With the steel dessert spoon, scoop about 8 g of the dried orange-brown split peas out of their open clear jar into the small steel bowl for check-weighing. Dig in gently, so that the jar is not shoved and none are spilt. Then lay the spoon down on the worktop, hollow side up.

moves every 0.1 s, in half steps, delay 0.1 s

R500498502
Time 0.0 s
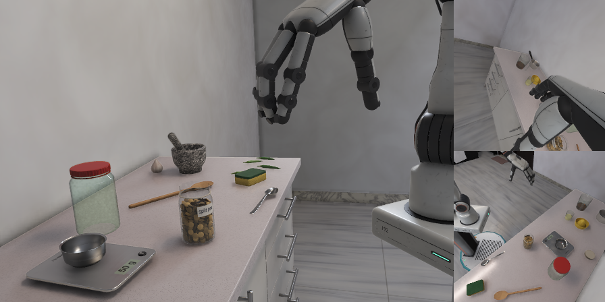C513 R537517407499600500408500462136t521485675i530648677m506649678r482650673l460647646e635465500

Ri499500500m500497500
Ri497500500m500473498r500485502l500497502
R502500502i494500500m501438479r501441491l502469509
Ri493500499m502424446r502417458l509424494
Rm503446440r503431425l510415454
Rm502478458r502470436l506447436
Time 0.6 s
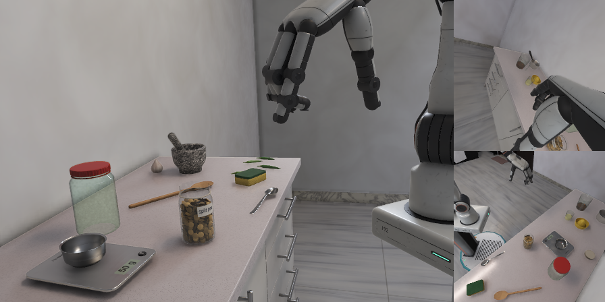C513 R537517407500600500408500462109t521484675i524647677m507583653r483587660l464607655e635465500

Rm501496484l501486452
Rm500499491r501500492l500500482
Ri500501500m500500494r501500497l501502492
R499502506498502498500t500506501i500496500
R497504512498508498500t500511501i500490500
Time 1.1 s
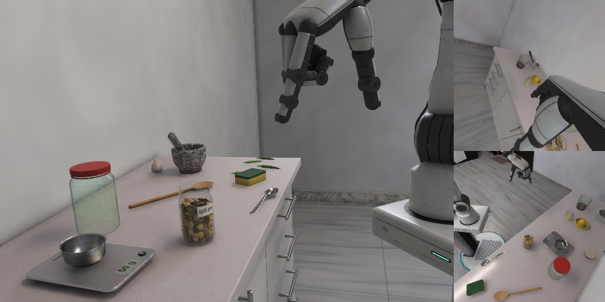C513 R537517407499600500408500462097t521484675i522643678m509562607r486557595l469554588e635465500

R495508521495516495500t500513501i500488500
R495512534494524490500t500513500i500489500
R490516547493532486500t500512500i500488500
R490520555491542484500t499512500i499488500
R488526563490548481500t500513500i500489500
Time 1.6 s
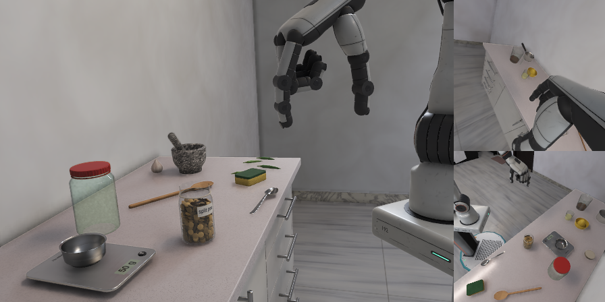C513 R536520413506600495402505478069t522503677i522626678m509562606r486557594l470555585e637466501

R489530571488554481500t500512500i500489494
R488532575488558481500t500510499i500488488
R487532577490560481500t500509494i501488481
R490532576491558484500t500510486i502489485
R490532574493558484500t501508483i502490491
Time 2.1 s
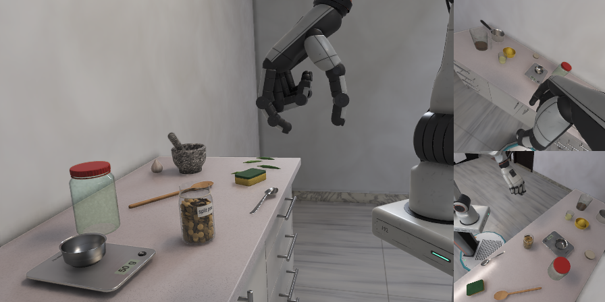C513 R534528430516596476406523526040t521522675i522604665m509562606r486557594l470555585e642466501

R492532574493560484500t500503491i501497497
R490530572493560486500t501505491i500497499
R492530572495560487500
R492532572495560487500i500498500
R493532570497560487500t501503499
